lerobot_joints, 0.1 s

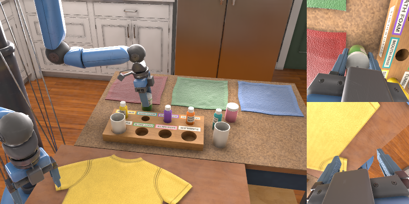R joints -12 18 86 0 -104 12, 533 -123 908, 0 0 -100, 0 -100 0, 94. L joints 43 -9 106 2 -87 -9, 330 444 845, 15 10 -98, 57 -82 0, 48. Torso joints 761. Base. Camera 1111 -221 1541, -61 55 -57, 67 74 -1
{"right_j1.pos": -11.5, "right_j2.pos": 17.7, "right_j3.pos": 86.2, "right_j4.pos": 0.0, "right_j5.pos": -103.9, "right_j6.pos": 11.5, "right_grip.pos": 100, "left_j1.pos": 43.4, "left_j2.pos": -9.0, "left_j3.pos": 106.2, "left_j4.pos": 1.6, "left_j5.pos": -87.1, "left_j6.pos": -8.6, "left_grip.pos": 51, "t1.pos": 761.4, "forward.pos": 0.0, "left.pos": 0.0, "turn_left.pos": 0.0}

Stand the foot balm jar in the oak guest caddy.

{"right_j1.pos": -11.5, "right_j2.pos": 17.6, "right_j3.pos": 86.2, "right_j4.pos": 0.0, "right_j5.pos": -103.9, "right_j6.pos": 11.5, "right_grip.pos": 100, "left_j1.pos": 43.4, "left_j2.pos": -9.0, "left_j3.pos": 108.0, "left_j4.pos": 1.6, "left_j5.pos": -88.8, "left_j6.pos": -8.5, "left_grip.pos": 48, "t1.pos": 761.4, "forward.pos": 0.1, "left.pos": 0.1, "turn_left.pos": 0.0}
